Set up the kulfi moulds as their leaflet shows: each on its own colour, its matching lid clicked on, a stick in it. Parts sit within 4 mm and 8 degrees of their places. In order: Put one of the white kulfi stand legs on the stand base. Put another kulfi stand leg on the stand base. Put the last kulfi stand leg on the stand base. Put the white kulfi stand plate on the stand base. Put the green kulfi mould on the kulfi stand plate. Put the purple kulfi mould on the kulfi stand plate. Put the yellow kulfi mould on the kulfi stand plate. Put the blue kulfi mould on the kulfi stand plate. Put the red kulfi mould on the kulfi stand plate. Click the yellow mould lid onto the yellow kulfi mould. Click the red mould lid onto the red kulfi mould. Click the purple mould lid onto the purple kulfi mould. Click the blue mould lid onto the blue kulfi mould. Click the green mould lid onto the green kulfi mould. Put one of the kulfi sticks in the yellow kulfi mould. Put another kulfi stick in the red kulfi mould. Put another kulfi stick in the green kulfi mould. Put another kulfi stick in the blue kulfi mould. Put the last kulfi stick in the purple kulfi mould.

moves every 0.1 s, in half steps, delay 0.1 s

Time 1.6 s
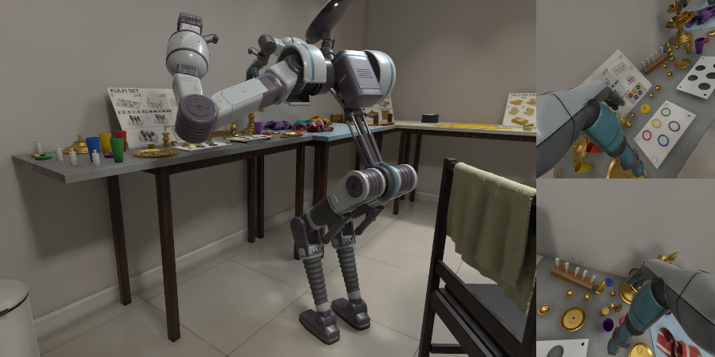C514 R480491732500600500451500587119t521486652i530630654m506630655e599455754 L419494608499600500549501413119t521514652i530370654m506370654e446519506

hold
B500501501
B499504502
B497508505
B496512508
B495515511
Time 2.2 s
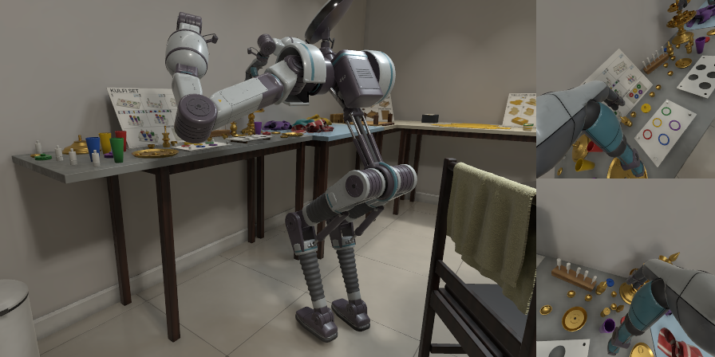C514 R478491730500600500450500587119t521486652i530630654m506630655e595455752 L418494605499600500550500413119t521514652i530370654m506370654e445519502

B494519513
B492522515
B491526517
B491529519
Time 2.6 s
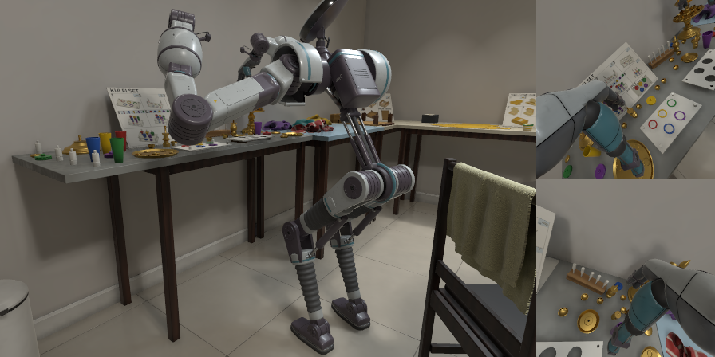C514 R467491719500600500447500585119t521486652i530630654m506630655e582455746 L412494592499600500553500415119t521514652i530370654m506370654e443519489

B490531521
B489533522
B488535523
B487537525
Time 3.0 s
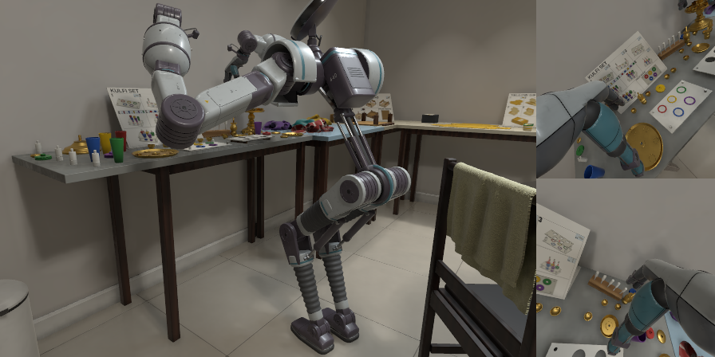C514 R450491702500600500442500581119t521486652i530630654m506630655e563455735 L403494571499600500558501419119t521514652i530370654m506370654e440519470

B486539526
B486540527
B486540527
B486540527
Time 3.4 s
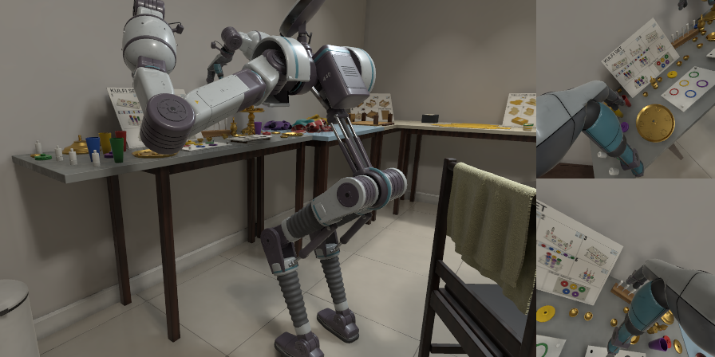C514 R431491678500600500436500577119t521486652i530630654m506630655e541455720 L394494544499600500564501423119t521514652i530370654m506370654e439519446

B486540527
B487540527
B487539526
B487537525
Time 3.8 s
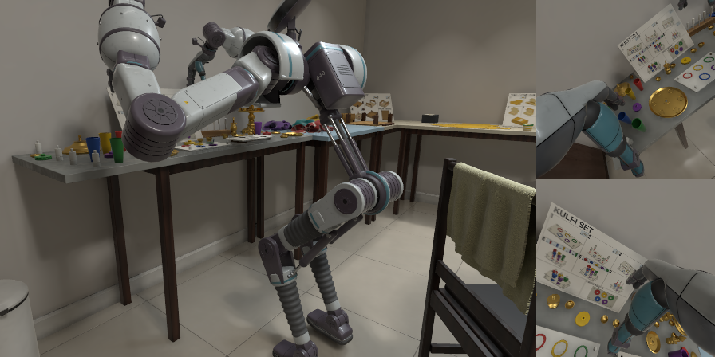C514 R413491653500600500430500571119t521486652i530630654m506630655e519455703 L387494517499600500570501429119t521514652i530370654m506370654e439519422

B488535524
B489534522
B489532521
B490529519
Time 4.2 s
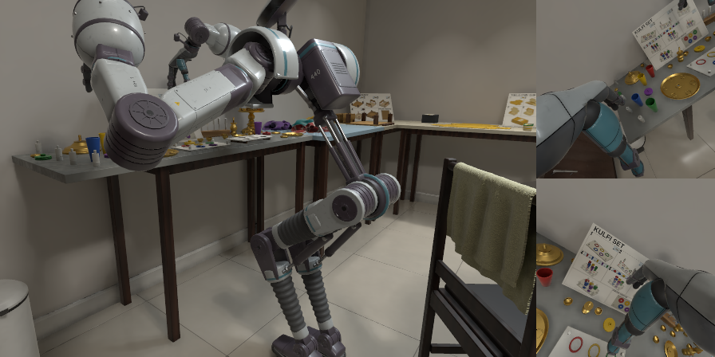C514 R400491630500600500425500567119t521486652i530630654m506630655e503455687 L382494492499600500575501433119t521514652i530370654m506370654e441519402

B491525517
B493522515
B494519513
B495515510
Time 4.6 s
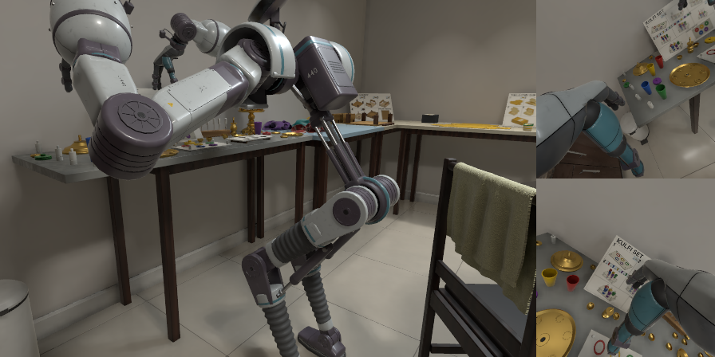C514 R391491613500600500422500563119t521486652i530630654m506630655e492455676 L380494474499600500578501437119t521514652i530370654m506370654e443519388

B496512508
B497508505
B499504503
hold
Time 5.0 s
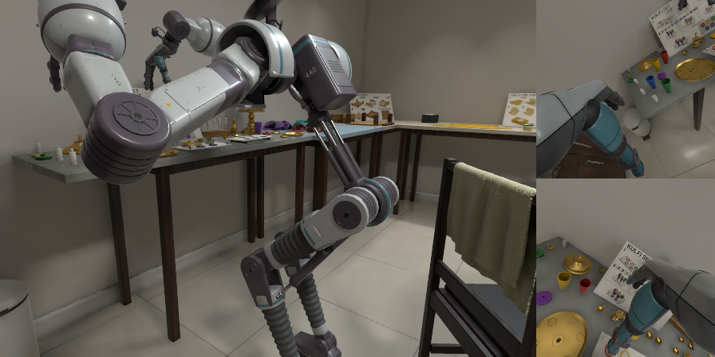C514 R387491605500600500421500561119t521486652i530630654m506630655e488455672 L379494466499600500579501439119t521514652i530370654m506370654e444519383

hold
hold
hold
hold
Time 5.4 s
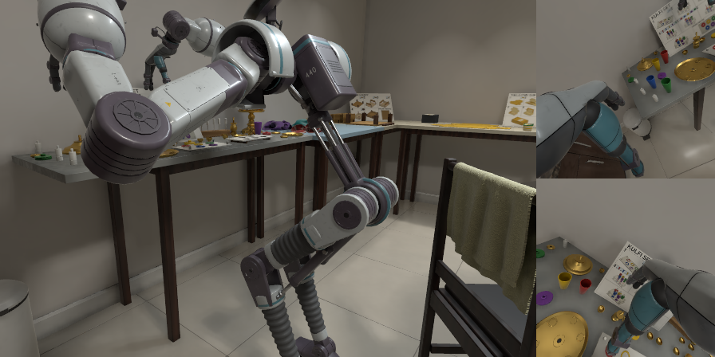C514 R387491606500600500421500561119t521486652i530630654m506630655e488455672 L379494467499600500579501439119t521514652i530370654m506370654e443519383

hold
hold
L499500503
L499502506
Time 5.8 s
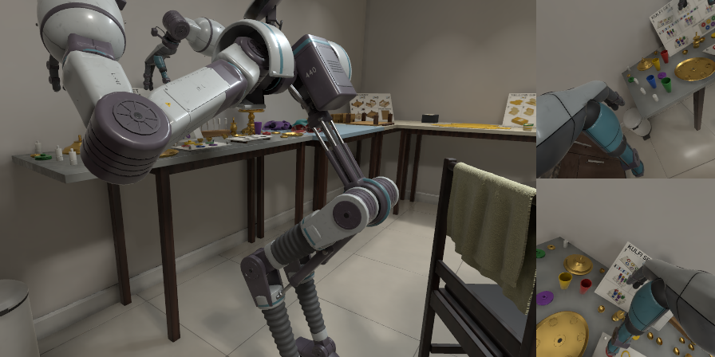C514 R387491605500600500421500561119t521486652i530630654m506630655e488455672 L379494467499600500579501439119t521514652i530370654m506370654e443519383

L497502507502500499500
L496502508502502499500e490506507
L493502512e487508506
L493504514503502501500e488506508
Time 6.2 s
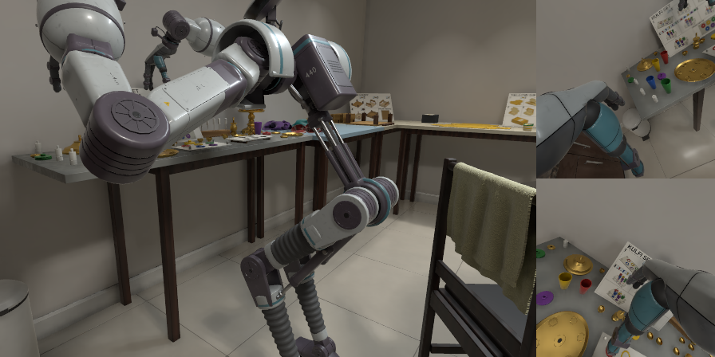C514 R387491605500600500421500561119t521486652i530630654m506630655e488455672 L379494468500600501579501438119t521514652i530370654m506370654e442519384

L494504516e487506509
L492504517503502498500e484506508
L492504520503502498500e482506509
L491504523504502499500e482506512
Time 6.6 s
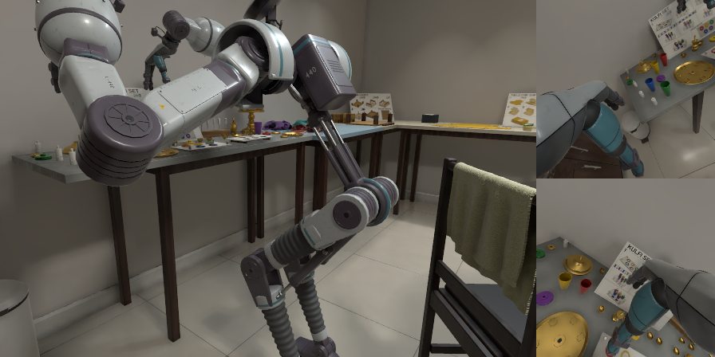C514 R387491605500600500421500561119t521486652i530630654m506630655e488455672 L377495472501600503578501437119t521514652i530370654m506370654e439520386

L490504525503504501500e482506509
L492506527503504498500e479506512
L490504528e474506515
L488504529504502499500e477506515
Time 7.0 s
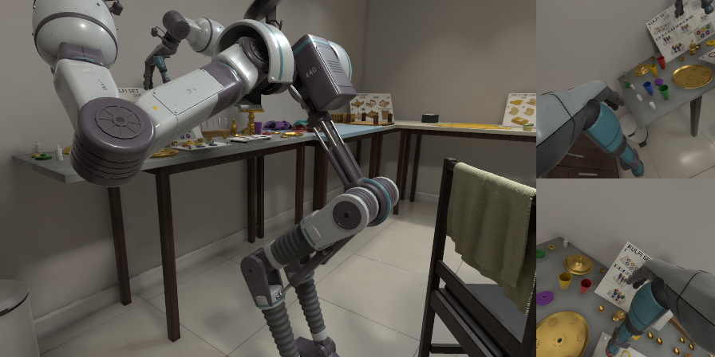C514 R387491605500600500421500561119t521486652i530630654m506630655e488455672 L375496477502600505576502436119t521514652i530370654m506370654e434521388

L488504532504504499500e477506513
L489504534504504499500e476504514
L488504537504504499500e472504519
L489504538503504498500e470504520
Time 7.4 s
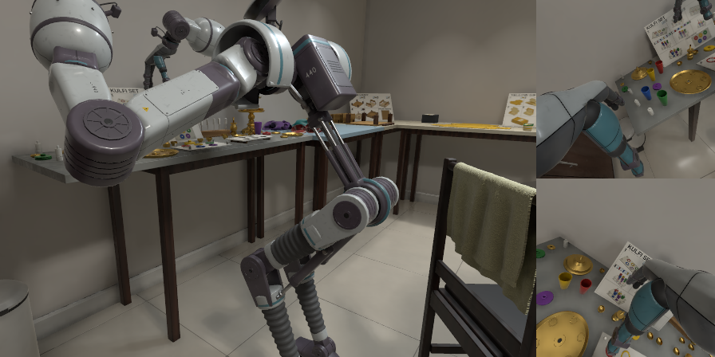C514 R387491605500600500421500561119t521486652i530630654m506630655e488455672 L373497484503600507575503434119t521514652i530370654m506370654e429522391

L490502540503504498500e471502517
L489502541503504501500e471500517
L489502541503504501500e468500521
L490500543503504498500e469498518
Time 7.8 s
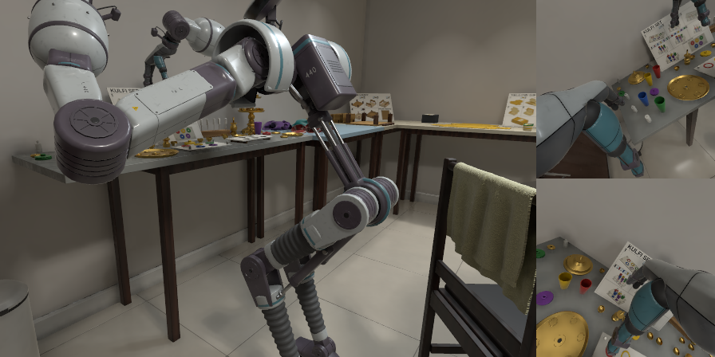C514 R387491605500600500421500561119t521486652i530630654m506630655e488455672 L371497493504600509573504432119t521514652i530370654m506370654e422521395

L490500543503504498500e468496521
L491500544e467496522
L491500544503504501500e470494520
L493500543e470492520
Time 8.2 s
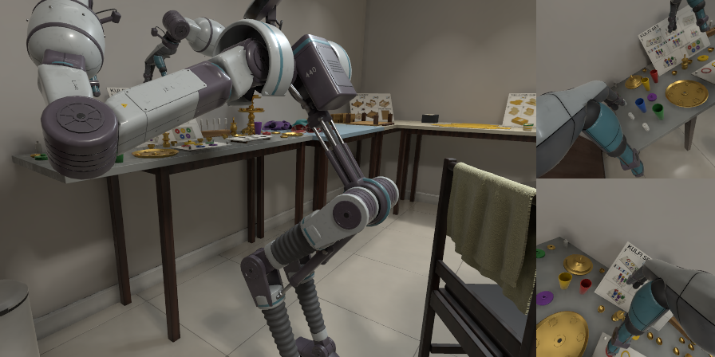C514 R387491605500600500421500561119t521486652i530630654m506630655e488455672 L369497502505599510571503430119t521514652i530370654m506370654e415520400

L493500543500504500500e468490521
L493498543e468488521
L492498542e472486519
L492500542501502502500e473488518
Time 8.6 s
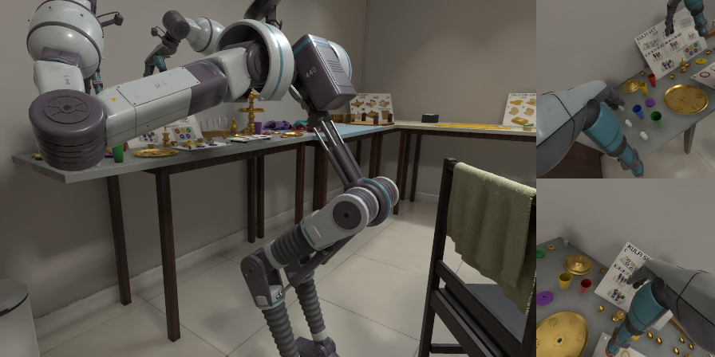C514 R387491605500600500421500561119t521486652i530630654m506630655e488455672 L367497511506599510569503428119t521514652i530370654m506370654e408516404

L492498539e475486517
L494498538500502500500e473482520
L493498536498500501500e473482520
L493500536e477480515
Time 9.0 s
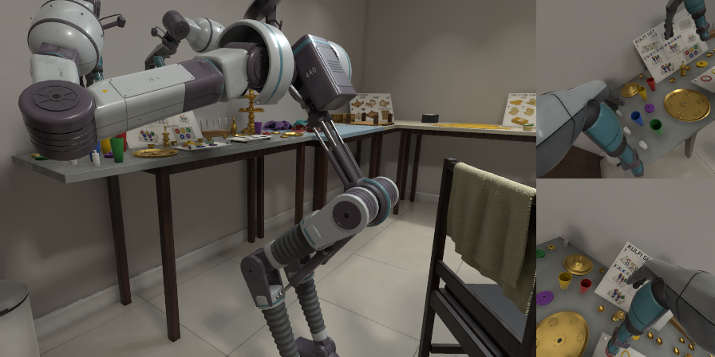C514 R387491605500600500421500561119t521486652i530630654m506630655e488455672 L366497519506599509568503427119t521514652i530370654m506370654e403511407

L493500533499500503500e480478513
L493500529498500501500e482478512
L492500527498498501500e482478512
L490500525498498501500e483476511
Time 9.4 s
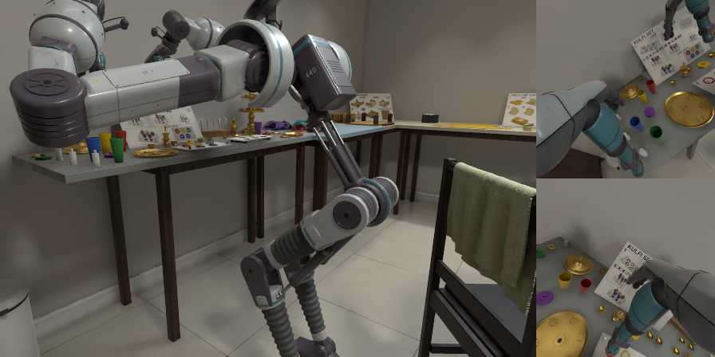C514 R387491605500600500421500561119t521486652i530630654m506630655e488455672 L364497526505600507569502427119t521514652i530370654m506370654e399506410

L489500524497498502500
L489500519498496504500e489476505
L489502517499496503500e492474506
L488502515498496501500e492474503
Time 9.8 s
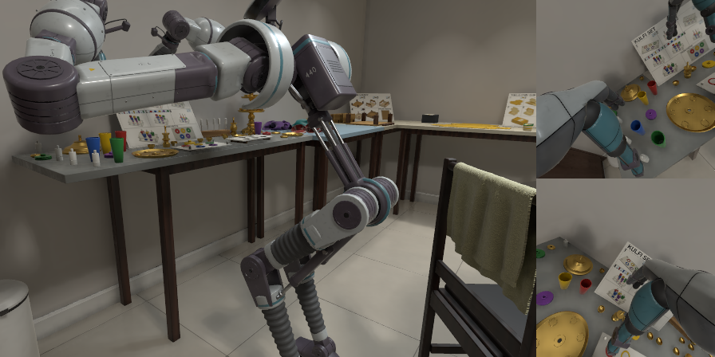C514 R387491606500600500421500561119t521486652i530630654m506630655e488455672 L362497530503600505570501429119t521514652i530370654m506370654e396500411

L486502512497496502500e492470503
L487504509497494502500e496470498
L487504506498494501500e499470496
L486504504498494501500e499472496
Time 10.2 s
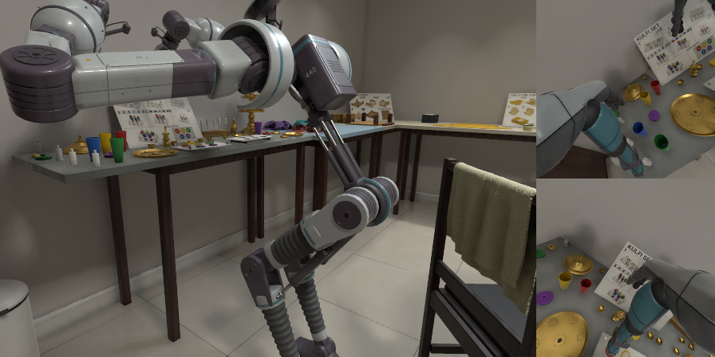C514 R387491605500600500421500561119t521486652i530630654m506630655e488455672 L359497533502600503573500431119t521514652i530370654m506370654e394494412

L484506501498494504500e503472491
L483506499498492504500e503472493
L483504497498492501500e505474489
L485506496498492501500e504476492
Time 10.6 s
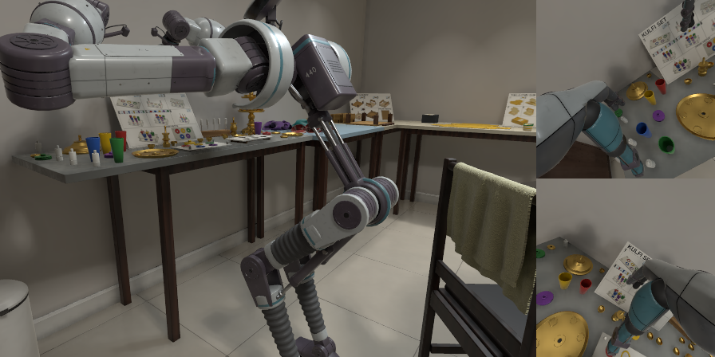C514 R387491605500600500421500561119t521486652i530630654m506630655e488455672 L356498533501600501576500435119t521514652i530370654m506370654e395489411

L484506494498492501500e504480492
L485506491498492501500e506478491
L483506489498492501500e508478487
L482506488499492503500e509482489
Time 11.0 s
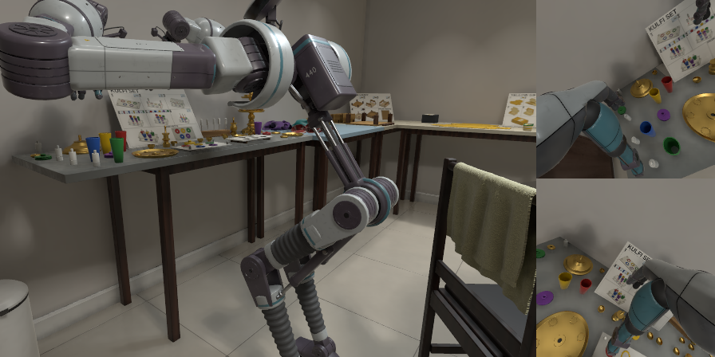C514 R387491605500600500421500561119t521486652i530630654m506630655e488455672 L352500532500600500579499439119t521514652i530370654m506370654e396485409

L484508487501492502500e509488492
L484510487500494500500e508488490
L484508487498492501500e507486488
L484506487498492501500e506488491
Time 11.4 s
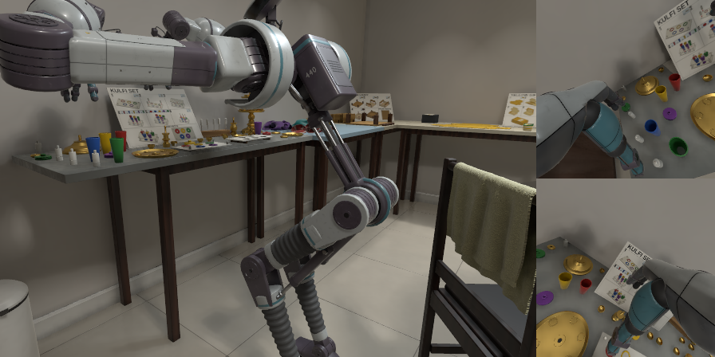C514 R387491605500600500421500561119t521486652i530630654m506630655e488455672 L349501529500600499582500443119t521514652i530370654m506370654e397482407

L487508487500492500500e507490488
L487508484500494500500
L487508484501494502500
L488510486500494500500
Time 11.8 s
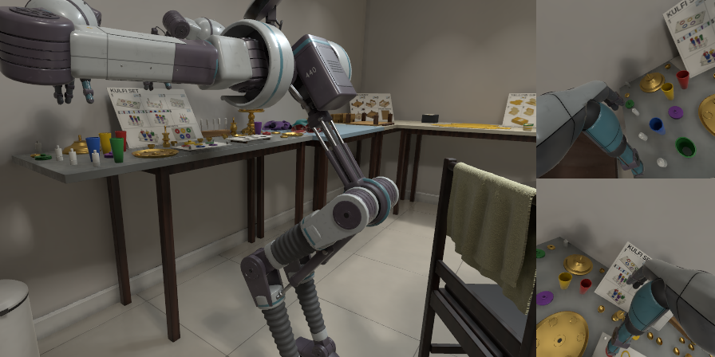C514 R387491605500600500421500561119t521486652i530630654m506630655e488455672 L346503526500600499585500448119t521514652i530370654m506370654e399481405

L488510486500494500500
L490508488500494500500
L490506488500494500500
L490506488500494500500
